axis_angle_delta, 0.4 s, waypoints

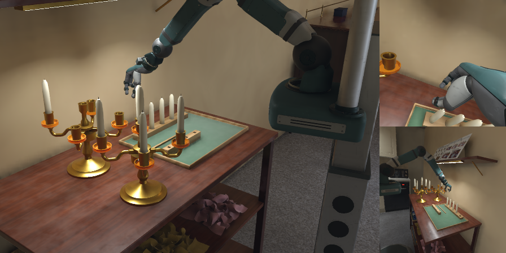R 734 -72 977, 15 23 -96, 88 -47 3, 16, tips 15 25 125, 15 69 126, 6 43 74. Base. Camera -34 1277 1503, 33 -86 -40, -93 -36 2

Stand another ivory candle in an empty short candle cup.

position: -2.0 -3.9 -5.3; rotation: -0.63 0.77 -0.01 3.8; gripper: 1.6; thumb: 0.1 0.0 0.0; index: 0.0 0.0 0.0; middle: 0.0 0.0 0.0
base: 0.0 0.0 0.0
